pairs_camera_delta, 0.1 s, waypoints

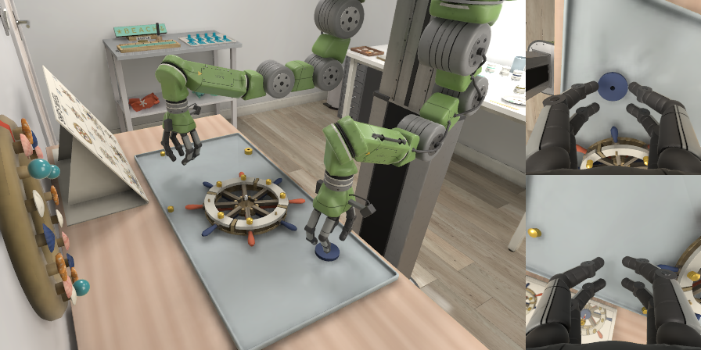R -240 -56 1115, -2 85 53, 86 28 -42, 25, tips 18 -20 146, 18 21 147, -18 20 147, -18 -20 146. L 152 144 855, -3 84 54, -72 36 -59, 42, tips 19 29 147, 18 -29 147, -18 -29 147, -18 29 147. Base. Camera 630, 3 -84 -54

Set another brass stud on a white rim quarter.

R: position x=-58 y=-34 z=+52 rotation rx=+0.7 ry=-15.8 rz=-9.3 grip=+1 thumb thumb_x=+0 thumb_y=+0 thumb_z=+0 index index_x=+0 index_y=+0 index_z=+0 middle middle_x=+0 middle_y=-1 middle_z=-1 ring ring_x=+0 ring_y=+1 ring_z=+0 | L: position x=+1 y=+0 z=+0 grip=-1 thumb thumb_x=+0 thumb_y=+0 thumb_z=+0 index index_x=+0 index_y=+0 index_z=+0 middle middle_x=+0 middle_y=+0 middle_z=+0 ring ring_x=+0 ring_y=+0 ring_z=+0 | base forward=+0 left=-1 turn_left=+0.0
